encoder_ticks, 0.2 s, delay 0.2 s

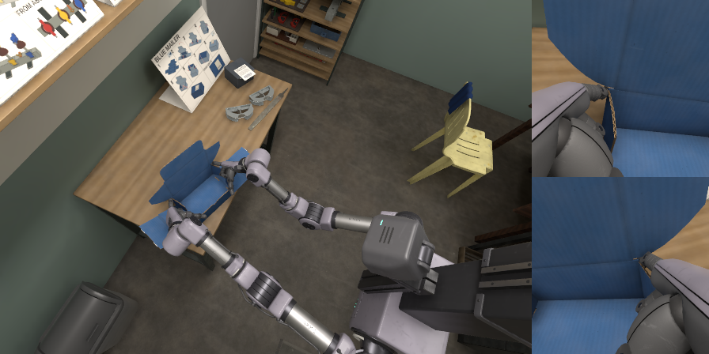R joints 51 -8 73 12 -83 49, 729 -117 885, 10 69 -71, 90 -37 -24, 96, tips 16 -38 107, 30 138 99, 5 40 63, -11 37 58, -27 36 55. L joints 70 -9 36 26 -70 27, 770 42 890, -12 -68 -72, -98 -3 19, 96, tips 15 29 115, 29 -137 105, 5 -40 63, -11 -37 59, -27 -36 55. Torso joints 274. Base. Camera 433 239 1940, 12 -41 -90, -87 -48 10
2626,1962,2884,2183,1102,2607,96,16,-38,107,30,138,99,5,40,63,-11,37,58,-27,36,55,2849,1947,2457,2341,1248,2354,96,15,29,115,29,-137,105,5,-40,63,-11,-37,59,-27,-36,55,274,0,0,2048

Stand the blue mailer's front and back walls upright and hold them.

2626,1963,2875,2190,1117,2577,96,15,-37,106,29,133,105,5,39,66,-11,38,58,-27,36,55,2841,1945,2468,2342,1243,2351,87,15,26,117,28,-129,111,5,-40,64,-11,-37,59,-27,-36,55,274,0,0,2048
